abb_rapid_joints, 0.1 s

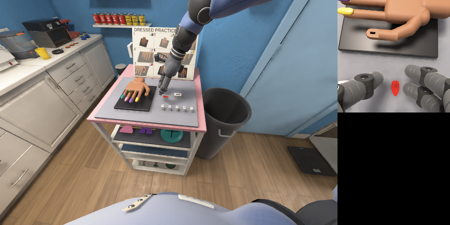R joints 133 28 -120 122 -39 23 -165, 624 50 75, 3 37 -93, 100 -7 0, 30, tips 0 -27 176, 15 25 178, -15 25 178. Torso joints 476. Camera 134 -1 430, 67 2 -74, 3 -100 0
MoveAbsJ [132.5,27.6,-120.2,122.4,-39.3,22.6,-165.0], vmax, fine, tool0;
g_MoveTo 30.1;
Set_thumb [0.0,-27.4,176.3];
Set_index [15.2,25.5,177.8];
Set_middle [-15.2,24.9,177.9];
Set_torso [476.2];

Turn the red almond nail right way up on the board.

MoveAbsJ [132.5,27.7,-120.2,122.3,-39.2,22.7,-165.0], vmax, fine, tool0;
g_MoveTo 28.9;
Set_thumb [0.0,-25.4,176.4];
Set_index [15.2,23.6,177.9];
Set_middle [-15.2,23.1,177.9];
